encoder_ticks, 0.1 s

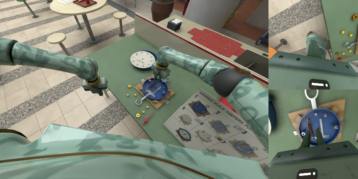R joints 73 9 -90 54 101 -90 114, 548 -78 94, 0 0 -100, -65 -76 0, 20. L joints 97 53 -125 120 94 -72 106, 360 250 131, 0 0 -100, 26 -97 0, 0. Torso joints 411. Base. Head 9 58. Camera 111 11 633, 52 9 -85, 16 -99 0
2882,2151,1026,2667,3201,1023,3346,20,3151,2651,627,3418,3118,1226,3256,0,411,0,0,2048,2154,2709

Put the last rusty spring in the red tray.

2874,2112,1024,2642,3188,1032,3358,20,3152,2650,627,3418,3118,1225,3257,0,411,0,0,2048,2155,2708
